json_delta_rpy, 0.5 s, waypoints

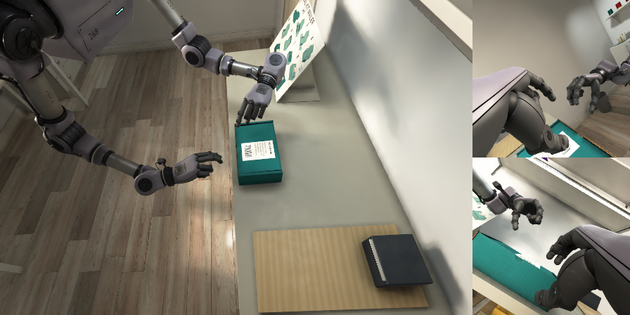R 411 -166 878, 67 48 -56, 49 27 83, 54, tips 15 13 125, 24 82 126, 5 82 125, -11 40 66, -27 38 59. L 480 -20 957, -18 -59 -79, 3 80 -60, 38, tips 15 -10 124, 24 -83 126, 5 -43 75, -11 -39 66, -27 -37 60. Base. Camera 671 -522 1559, -24 50 -83, 94 32 -8

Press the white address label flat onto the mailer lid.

{"right": {"position": {"x": 10.2, "y": -70.6, "z": 35.0}, "rotation": {"roll": 0.0, "pitch": -0.2, "yaw": -0.1}, "grip": 0.64, "thumb": {"thumb_x": 0.0, "thumb_y": -4.1, "thumb_z": -0.1}, "index": {"index_x": 0.3, "index_y": 3.8, "index_z": 0.0}, "middle": {"middle_x": 0.0, "middle_y": 3.9, "middle_z": 0.0}, "ring": {"ring_x": -0.1, "ring_y": -0.3, "ring_z": -0.4}, "little": {"little_x": -0.2, "little_y": -0.3, "little_z": -0.2}}, "left": {"position": {"x": -10.8, "y": 63.3, "z": 26.7}, "rotation": {"roll": -1.8, "pitch": -0.8, "yaw": 3.8}, "grip": 0.42, "thumb": {"thumb_x": 0.3, "thumb_y": 2.5, "thumb_z": -0.3}, "index": {"index_x": 0.1, "index_y": -2.0, "index_z": 0.0}, "middle": {"middle_x": 0.0, "middle_y": -0.2, "middle_z": 0.6}, "ring": {"ring_x": -0.1, "ring_y": 0.1, "ring_z": 0.0}, "little": {"little_x": -0.1, "little_y": 0.5, "little_z": -0.4}}, "base": {"forward": 0.0, "left": -0.1, "turn_left": 0.0}}
